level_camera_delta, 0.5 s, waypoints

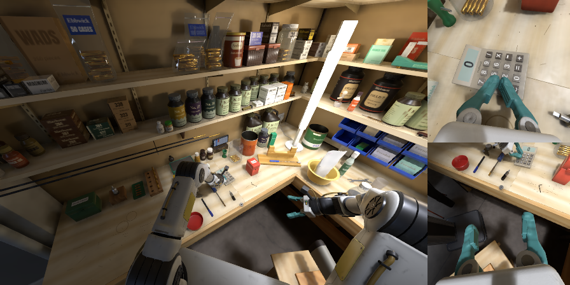R 346 633 336, -65 68 34, 37 -11 92, 72. L 68 797 622, 39 69 61, 55 35 -76, 0. Camera 1630, 0 62 79, 100 0 0

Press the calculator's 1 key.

R500500500 L517493513500500500500
